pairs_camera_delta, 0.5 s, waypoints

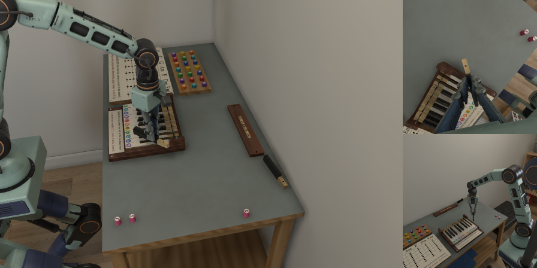R -158 -2 1098, -2 76 65, -50 55 -67, 10. Base. Camera 839, -1 -75 -66

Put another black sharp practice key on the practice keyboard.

position x=+13 y=-45 z=+77 rotation rx=+1.5 ry=-31.1 rz=-26.5 grip=-10 | base forward=+0 left=+1 turn_left=+0.0
